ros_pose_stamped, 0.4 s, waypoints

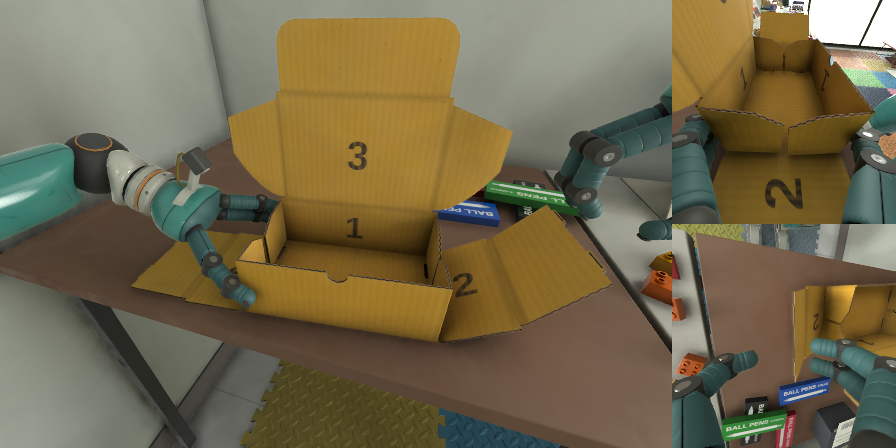R 465 -177 904, -1 31 -95, -4 95 31, 52, tips 0 -35 133, 12 34 133, -12 34 134. L 455 164 817, 1 -91 -42, -100 -2 0, 126, tips 0 78 143, 12 -77 144, -12 -75 145. Base. Head 13 34. Camera 194 20 1049, 81 19 -56, 23 -97 0
right_pose: {position: {x: 0.4650, y: -0.1768, z: 0.9039}, orientation: {x: 0.021, y: -0.987, z: -0.157, w: 0.002}}
right_gripper: {position: 0.0518}
right_thumb: {thumb_x: 0.0000, thumb_y: -0.0352, thumb_z: 0.1326}
right_index: {index_x: 0.0115, index_y: 0.0337, index_z: 0.1327}
right_middle: {middle_x: -0.0115, middle_y: 0.0338, middle_z: 0.1335}
left_pose: {position: {x: 0.4546, y: 0.1640, z: 0.8165}, orientation: {x: 0.600, y: -0.591, z: 0.385, w: 0.378}}
left_gripper: {position: 0.1261}
left_thumb: {thumb_x: 0.0000, thumb_y: 0.0779, thumb_z: 0.1432}
left_index: {index_x: 0.0115, index_y: -0.0767, index_z: 0.1442}
left_middle: {middle_x: -0.0115, middle_y: -0.0748, middle_z: 0.1446}
base: {forward: 0.0000, left: 0.0000, turn_left: 0.000}
head: {pan: 0.228, tilt: 0.592}

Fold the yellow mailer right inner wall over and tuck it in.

right_pose: {position: {x: 0.4613, y: -0.2144, z: 0.8435}, orientation: {x: 0.024, y: -0.988, z: -0.155, w: -0.014}}
right_gripper: {position: 0.0519}
right_thumb: {thumb_x: 0.0000, thumb_y: -0.0351, thumb_z: 0.1325}
right_index: {index_x: 0.0115, index_y: 0.0340, index_z: 0.1328}
right_middle: {middle_x: -0.0115, middle_y: 0.0338, middle_z: 0.1331}
left_pose: {position: {x: 0.4544, y: 0.1637, z: 0.8151}, orientation: {x: 0.600, y: -0.591, z: 0.384, w: 0.378}}
left_gripper: {position: 0.1217}
left_thumb: {thumb_x: 0.0000, thumb_y: 0.0648, thumb_z: 0.1477}
left_index: {index_x: 0.0115, index_y: -0.0681, index_z: 0.1473}
left_middle: {middle_x: -0.0115, middle_y: -0.0632, middle_z: 0.1481}
base: {forward: 0.0000, left: -0.0001, turn_left: 0.000}
